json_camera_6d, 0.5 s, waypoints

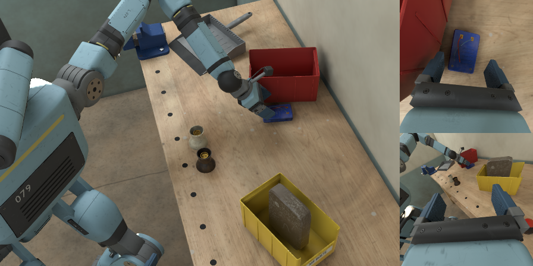R -57 307 1155, 41 -66 62, 91 31 -27, 94. L 225 -94 1739, 75 41 52, 6 74 -67, 82. Camera 2202, -10 -66 -75
{"right": {"position": [-0.057, 0.307, 1.155], "rotation": [0.015, -0.679, -0.734, 0.911, 0.313, -0.270], "gripper": 0.094}, "left": {"position": [0.225, -0.094, 1.739], "rotation": [0.661, -0.531, -0.531, 0.058, 0.741, -0.669], "gripper": 0.082}}

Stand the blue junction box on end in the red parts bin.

{"right": {"position": [-0.057, 0.307, 1.155], "rotation": [0.015, -0.679, -0.734, 0.911, 0.313, -0.270], "gripper": 0.094}, "left": {"position": [0.239, -0.072, 1.767], "rotation": [0.661, -0.531, -0.531, 0.058, 0.741, -0.669], "gripper": 0.082}}
